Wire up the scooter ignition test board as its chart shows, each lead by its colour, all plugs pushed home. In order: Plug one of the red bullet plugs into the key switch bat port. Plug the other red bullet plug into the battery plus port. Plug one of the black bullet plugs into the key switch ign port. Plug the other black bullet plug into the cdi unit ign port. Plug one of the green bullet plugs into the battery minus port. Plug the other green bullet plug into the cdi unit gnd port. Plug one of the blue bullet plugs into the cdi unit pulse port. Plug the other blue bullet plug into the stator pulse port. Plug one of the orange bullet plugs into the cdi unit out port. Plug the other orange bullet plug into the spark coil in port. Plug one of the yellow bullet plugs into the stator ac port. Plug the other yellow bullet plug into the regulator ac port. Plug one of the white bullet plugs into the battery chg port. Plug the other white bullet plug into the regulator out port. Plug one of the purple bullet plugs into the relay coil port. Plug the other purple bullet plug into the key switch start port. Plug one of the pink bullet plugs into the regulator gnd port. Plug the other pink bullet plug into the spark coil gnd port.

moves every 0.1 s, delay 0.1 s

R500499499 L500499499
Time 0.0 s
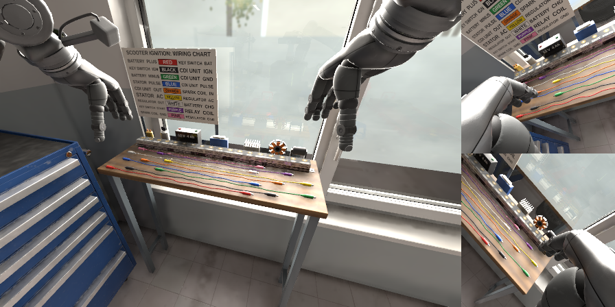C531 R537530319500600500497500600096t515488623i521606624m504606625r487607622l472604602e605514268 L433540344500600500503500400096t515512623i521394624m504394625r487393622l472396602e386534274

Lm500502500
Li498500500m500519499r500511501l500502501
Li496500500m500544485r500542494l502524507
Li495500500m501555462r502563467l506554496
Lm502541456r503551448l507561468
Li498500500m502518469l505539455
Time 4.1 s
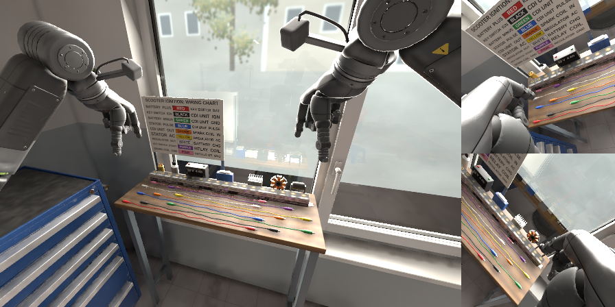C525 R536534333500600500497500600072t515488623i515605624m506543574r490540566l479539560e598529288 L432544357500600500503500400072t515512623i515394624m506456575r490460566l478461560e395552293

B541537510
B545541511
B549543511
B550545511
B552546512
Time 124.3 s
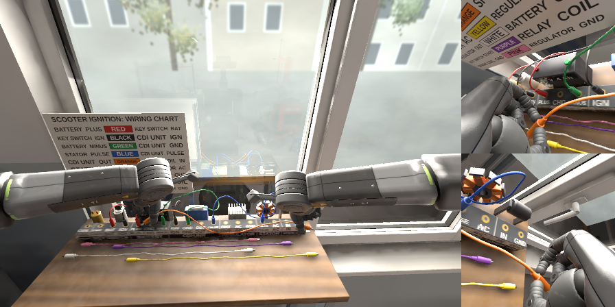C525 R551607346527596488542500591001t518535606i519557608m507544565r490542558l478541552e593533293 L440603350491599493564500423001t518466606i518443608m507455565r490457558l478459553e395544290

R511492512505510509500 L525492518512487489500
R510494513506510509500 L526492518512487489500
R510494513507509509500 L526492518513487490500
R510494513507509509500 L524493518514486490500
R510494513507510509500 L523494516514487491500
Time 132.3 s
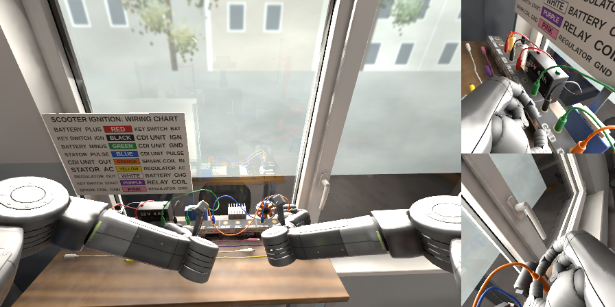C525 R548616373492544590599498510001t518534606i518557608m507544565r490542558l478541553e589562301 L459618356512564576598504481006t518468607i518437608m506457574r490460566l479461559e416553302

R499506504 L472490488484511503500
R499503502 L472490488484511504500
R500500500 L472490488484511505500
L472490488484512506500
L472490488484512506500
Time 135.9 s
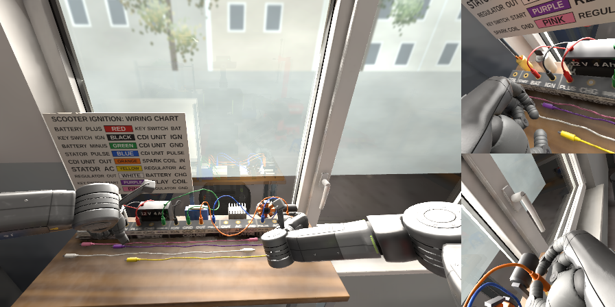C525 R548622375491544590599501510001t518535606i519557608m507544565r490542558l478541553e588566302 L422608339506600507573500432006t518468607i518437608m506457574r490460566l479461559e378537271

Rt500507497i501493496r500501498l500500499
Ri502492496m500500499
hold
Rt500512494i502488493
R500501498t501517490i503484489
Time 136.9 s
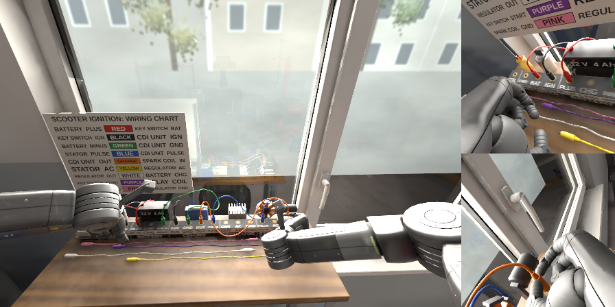C525 R548622374491543590600501510001t518535606i519556608m507545563r490543556l478541551e588566302 L422608339506600507573500432006t518468607i518437608m506457574r490460566l479461559e378537271

R499507497
R499507497
R499508497
R498509497
R498510497
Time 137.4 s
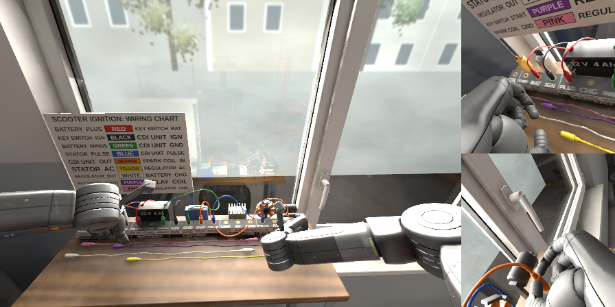C525 R548623374491543590600500510001t518535606i519557608m507545563r490543556l478541551e588567302 L422608339506600507573500432006t518468607i518437608m506457574r490460566l479461559e378537271

R498510497
hold
R498508497
hold
hold
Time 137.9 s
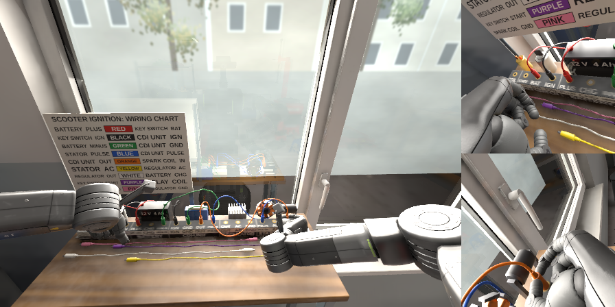C525 R548624374491542590600500510000t519536606i519557609m507545563r490543556l478541551e587568303 L422608339506600507573500432006t518468607i518437608m506457574r490460566l479461559e378537271

R498507497t500509496i501490494 Lt500502500i500498500
R499505497t500499500i500499500 L500500500499502501500
R499503497i501500500 L501501500498504502500t500502500
R500499498500500501500t500498500i501501499 L501502500498505503500e500504502
R501494495t500497500i500502499 L501502500498505503500
R502492490502500500500t500499500i500499499 L501502499497506503500e499506502
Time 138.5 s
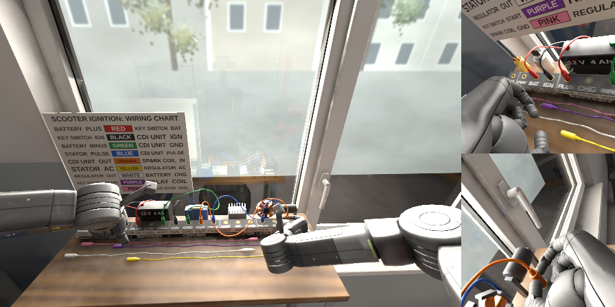C525 R548624373491544590599501510003t519534606i519559609m507545563r490543556l478541551e588567302 L422609339503600504569501428009t518470606i518436608m506457574r490460566l479461559e378538271

R502491483501499500500t499495501i499505500m500500501r500499501l500500501 L501502499497506503500
R503491479499499500500i499506500m500499505r500498503 L501503499498506503500
R504492480495496499500i499505500m500500506r500499503l501498505 L502503500498506504500
R505492483492492498500t499499500m500500506r500499506l501499503 L502502500498506504500
R506494488489489497500m500500506r500499505l501497504e521480488 L501502500498506504500
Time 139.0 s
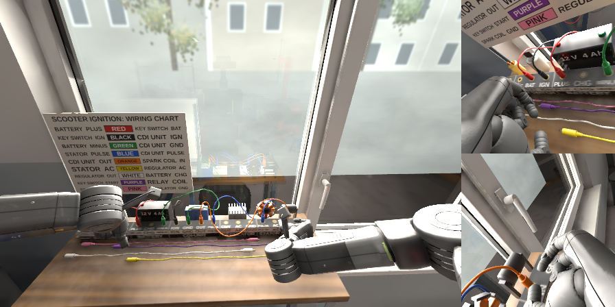C525 R549621365487547588599501514011t518529606i518565608m507544568r490542559l478540554e595563299 L422611339498600499561501421009t518470606i518436608m506457574r490460566l479461559e379539273

R506494491487487497500r500500504l501498503e521479486 L501502500498506503500
R505495492486486496500m500499504r500500502e523477484 L501503500498506503500
R505494492486485495500i500500499r500500502 L501503500498506504500
R505494492486485494500l500501501 L501503500498506504500
R505494492486486494500r500500502 L502502500498506504500
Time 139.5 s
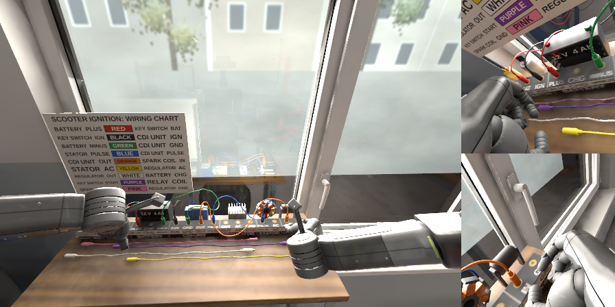C525 R551619360474564572594500534010t517529606i518565608m507543574r490541564l479538558e603555293 L422612339492600496554501416009t518470606i518436608m506457574r490460566l479461559e379539274

R505495492486486493500l500501501 L501502500498506504500
R505495492487486492500 L501502500499506504500
R505494492487486492500l500500501 L501503499499506503500
R505494492488486491500e512495487 L501503499498506503500
R505494492488486491500e509496489 L501503499498506504500
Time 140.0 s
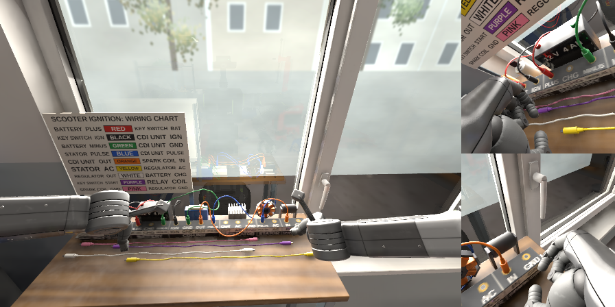C525 R553618356468582548583499556010t517529606i518565607m507543574r490541566l479539559e610547285 L422614340485599495544502410009t518470606i518436608m506457574r490460566l479461559e380539275

R505496492489486490500e506494491 L501503500499506504500e500506503
R504495493490485489500e503492494 L501505500499506504500
R504495493490486489500e504498495 L500506499499506504500e498511502
R504497493490486488500e504499496 L500506499499506504500
R504500494491486488500 L501506499499506504500
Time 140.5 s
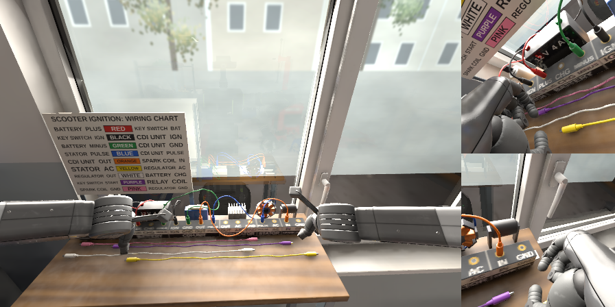C525 R555616352475594524566499575010t517529606i518565607m507543574r490541566l479539560e613545281 L422616340477597494534502406009t518470606i518436608m506457574r490460566l479461559e381542276

R503503495492486487500 L501507500499506504500
R502505496493486487500 L501507500499506504500
R502508495493486486500e495501506 L500507500500506504500
R502509495494486486500e496505506 L500506499500506504500
R501509495494486486500e493503508 L500506499500506504500
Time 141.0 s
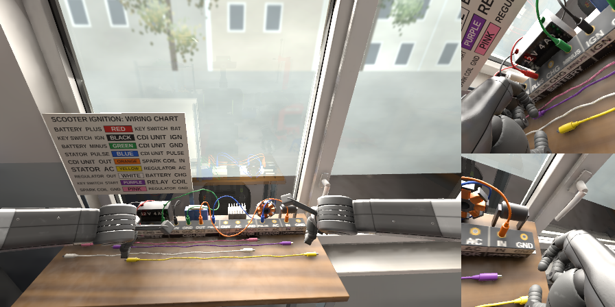C525 R557619349493600506546498589010t517529606i518565607m507543574r490541566l479539560e612543282 L423620340470595495524502403009t518470606i518436608m506457574r490460566l479461559e382543278

R501508496495486486500 L501507499499506504500e501506503
R502508495496486485500 L501507499499506504500e499509502
R502508495497486485500e496507506 L500507499500506504500e499510502
R502508496498486485500e496509506 L500506500500506504500e500507503
R502509495498486485500 L501507499500506504500
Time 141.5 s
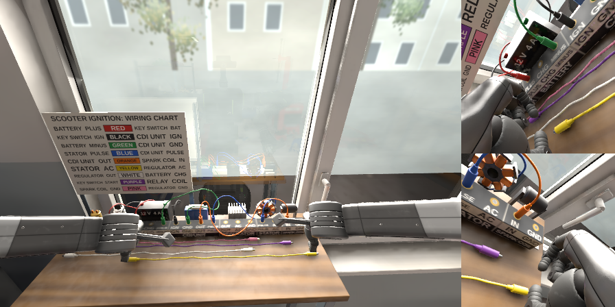C525 R559623346518598499522497598010t517529606i518565607m507543574r490541566l479539560e608544286 L423623340463593498514503401009t518470606i518435608m506457574r490460566l479461559e382546279

R501508496499487486500 L501506500500505504500
R501507496499488487500e495504506 L500506499500505504500
R501506496500490490500e499508504 L500504499500504503500
R501503497501493493500e500509501 L501503499500503502500
R501501498
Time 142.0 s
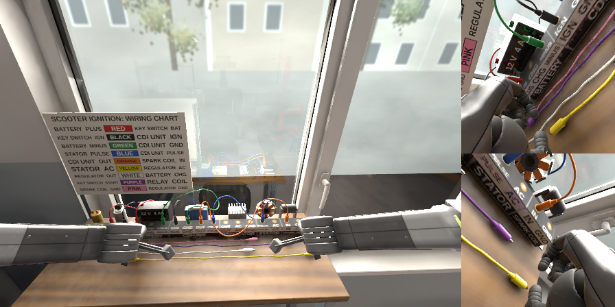C525 R561627345540592503500497600010t517529606i518565607m507543574r490541566l479539560e606547289 L422627340457590501505503400009t518470606i518435608m506457574r490460566l479461559e382548280

R501499499500499499500
R500500499
hold
hold
hold
R500503499 L499502500
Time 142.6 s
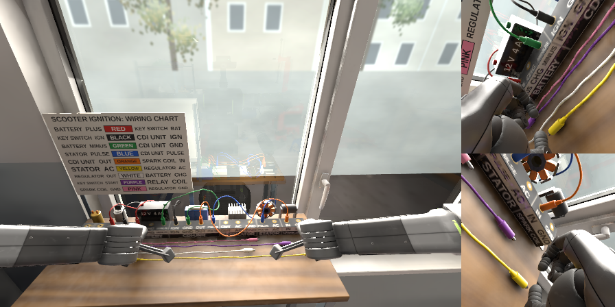C525 R561628345543590505496497600010t517529606i518565607m507543574r490541566l479539560e606549289 L423628341456590501503503400009t518470606i518435608m506457574r490460566l479461559e383548281

R500507500500501499500 L499506500501501500500
R500512501 L499512501
R500514502 L499516501
R501515501 L499516501
R501514500t500503500i500498500 L499514499t500497500i500503500
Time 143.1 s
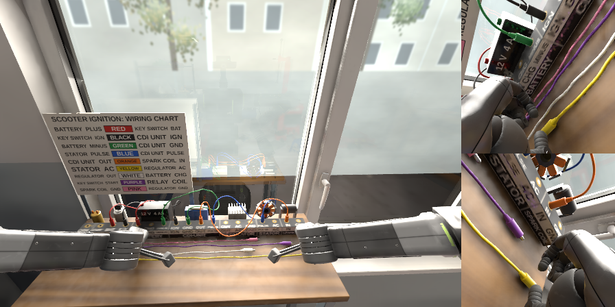C525 R561633346544590504497497600010t517529606i518565607m507543574r490541566l479539560e605551291 L422633341456590502503504400009t518470606i518435608m506457574r490460566l479461559e383551281

R501512499t500505500i500495500 L500511499t500495500i500505500
R500509499 L500509499i500505500
R499505499i500495500 L500506499i501506500
R499502499i500495500 L500503499i501506500
R500502499t501501500 Lt500499500
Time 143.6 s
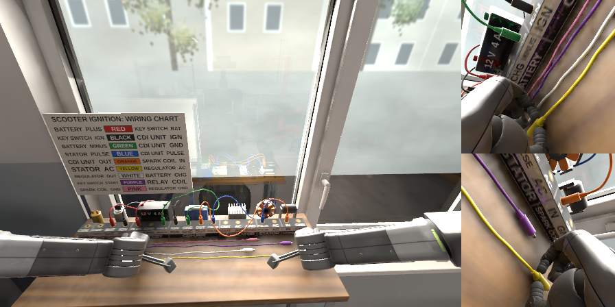C525 R561638346544590504497496600003t517534606i518560607m507543574r490541566l479539560e604554292 L422638342456590503503504400002t517466606i518441608m506457574r490460566l479461559e384554283

Ri500500501 Lt500501499i500502499
Rt501501499i500499499m500500499r500500499 Lt501498498i501504497m500500497r500500498l500500498
Rt501504498i501496498m500500497r500500497l501501498 Lt501495497i501506496r500500497
Rt501506497i501494497 Lt501494497m500500497l501500497
Rm500500497r500500497l501500497 Lt501493497i501507497m500500497r500500497
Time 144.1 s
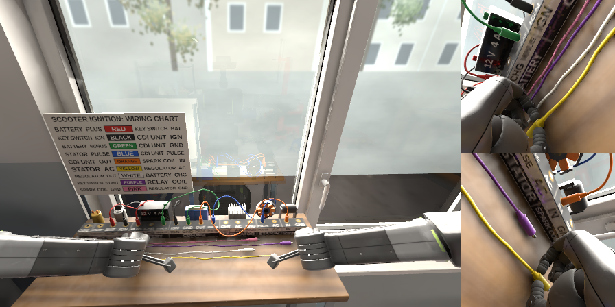C525 R561638346544590504497496600001t517535605i519558607m507543572r490541564l479539558e604554292 L422638342456590503503504400001t517466605i519443607m506457571r490460564l479461557e384554283

Rt501506498i501493498m500500497r500500497l501500497 Lm500500497r500500497l501499498
Rm500500497 Lm500500497r500500497l500500498
Rm500500497r500500497l500500498 Lm500500497r500500497l500500498
Rt501507497i501492497m500500497r500500497l500500498
Lm500500497r500499497l500499498
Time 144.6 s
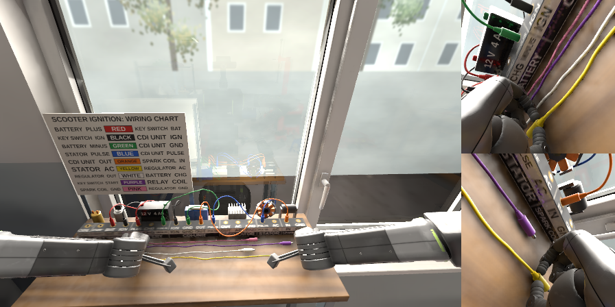C525 R561638346544590505497496600001t517535606i518557607m507543568r490541560l479539555e604554292 L422638342456590503503504400001t517465605i519443607m506456567r490460560l479461554e384554283

R500500498m500500497r500501497l500501498 L500499498
R499497498 L501494498i502508497m500500497l500499498
R499491498 L503486498m500499498r499499498
R498483498t501506497i501494497m500501498r499501499l500501499 L505475499t501496498i501506497l500499499
R497477498501501500500t501504499i501496498 L509469499500498499500t500498499i499503498r499499499
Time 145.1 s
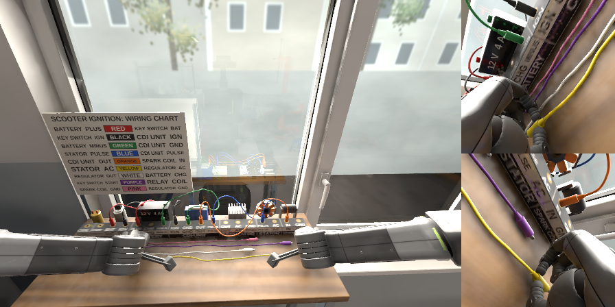C525 R561636346544590504497497600001t517534606i518557608m507544565r490541557l479540552e604553292 L423635341456590502503504400001t518465606i520444608m506456563r490459557l479459552e384553282

R497475498t501503499i501497498m500501499 L517467500500494498500m500500501r500499500
R501475499500503501500t500503499m500500501 L527468501499490497500r500499501l500500501
R508475501499506502500r500500501l500500501 L537468503499486496500t500497499i501504498
R515476502499510503500 L544469503499482495500t500498499m500500501r500500501
R520477502499512503500 L547468503500480495500
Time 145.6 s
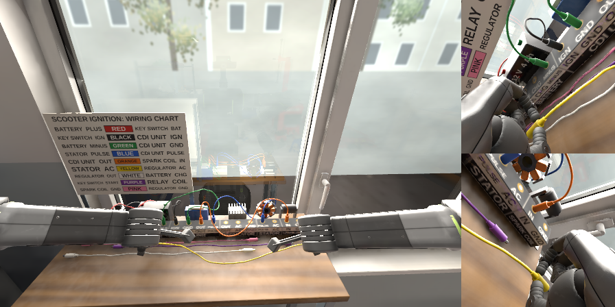C525 R562624346542591502503497600001t517534606i519557608m507544564r490542557l478541552e606548289 L435619342461592495518503402001t518466606i519443608m506456564r490457557l478459552e390546287

R522477501499513504500 L547470503501480495500
R523476501500514504500 L546471504501481494500t500497498e543487520
R523476501500515504500 L542475507502482492500
R522476501500515504500 L537480510505483490500t500496498i501505498m500500499r500500499
R522478502500514504500 L532486514507485489500i501506497r500499499l500500499
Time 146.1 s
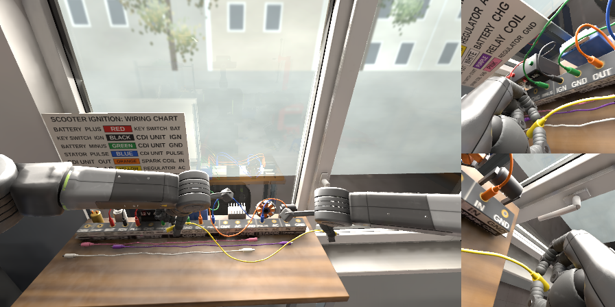C525 R572613346535593492527499596001t517534606i519557608m507544564r490542558l478541553e611544283 L458606344475596486550501413001t518466606i519443608m506456565r490458558l478459552e410540297

R521478503501514504500 L530490517508486488500t500495498m500499499
R519481505502513506500 L528492518510487487500t500494497i501507496m500499499r500499499
R516485507503512507500 L527492518511487487500t500493497
R514489510504511508500 L527492519511487488500
R512492511505510509500 L528492519512487489500t500496498i501505497
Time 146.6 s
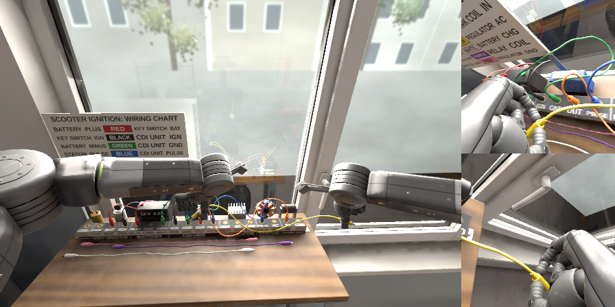C525 R582605349522597488548500588001t517534606i519557608m507544564r490542558l478541553e615543278 L474601354498600498569500428001t517465606i519443608m506455563r490457556l478459551e421541301

R512494512506509509500 L528493518512487489500t501495498i501506497
R511494513507509509500 L528492518513487490500t501494497i501507496
R511493513507510509500 L526493518513487490500t500496498i500505497r500500499
R511493513508510509500 L525494517514487491500t500498499i501503498r499500500l501500500
R511493512508509509500 L521498512515488491500m500501501r500501501l501500501
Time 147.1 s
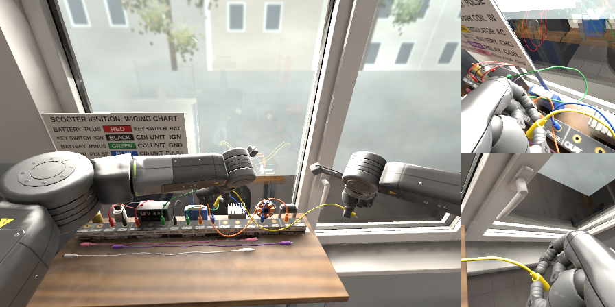C525 R588602357503600497564500577001t517534606i519557608m507544564r490542558l478541553e617545275 L490598365514596523585500448001t517466606i518443608m506455563r490457556l478459551e435544304

R511494512508509508500 L517502507516488492500
R511493512508510508500e502500497 L513507502516489492500m500501502
R510493513509510508500 L510511499516489492500
R511493513509510508500 L507513497517490493500
R511494513509509507500 L507513497517490494500
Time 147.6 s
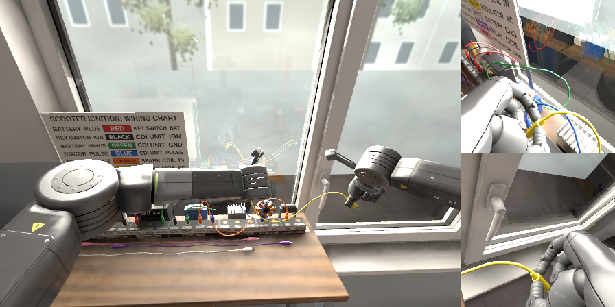C525 R593599364491599511575500567001t517534606i519557608m507544564r490542558l478541553e619545273 L497601368519585549593500464001t517466606i519443608m506456565r490458557l478459552e440547305

R511494512509509506500 L508513497517490495500
R509495512510509506500 L507514497517489495500e517525502
R504497510510510507500 L507513497518489495500e515534501
R495501507511509507500 L507514497518489496500t500497498i500504498e518542500
R485506502511508506500 L507514498518490497500t500498499e519541497
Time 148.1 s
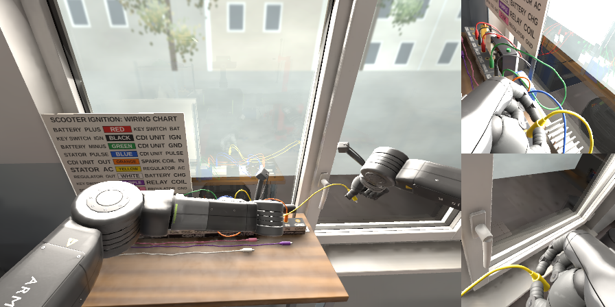C525 R596598371482594528584500553001t517534606i519557608m507544564r490542558l478541553e619548272 L501607369514565575598500481001t517466606i519443608m506456565r490458557l478459552e446558306

R478512499511508506500 L507515498517490498500t500497498e523536495
R473513497511508506500 L506513499515491498500t500498499e523526494
R471516496511508506500 L504514501511494499500
R471515496512507506500 L501514505507496499500
R472514497512507505500 L499514508
